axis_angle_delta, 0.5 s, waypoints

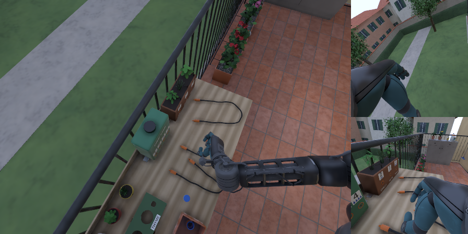R 366 -192 116, 36 34 -87, 69 -72 0, 15, tips 17 26 106, 17 68 108, 6 44 75, -10 40 66. L 537 342 717, 0 0 -100, -100 0 0, 96, tips 15 12 123, 21 -106 124, 4 -106 125, -13 -107 122. Base. Head -19 66. Camera 216 -19 850, 39 -13 -91, -32 -95 0

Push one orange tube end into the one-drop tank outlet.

right position: -6.0 2.8 -8.3; rotation: 0.07 0.15 -0.99 2.8; thumb: 0.0 0.0 0.0; index: 0.0 0.1 0.0; middle: 0.0 0.0 0.0; ring: 0.0 0.0 0.1
left position: 0.0 0.0 0.0
head: 0.1 0.0
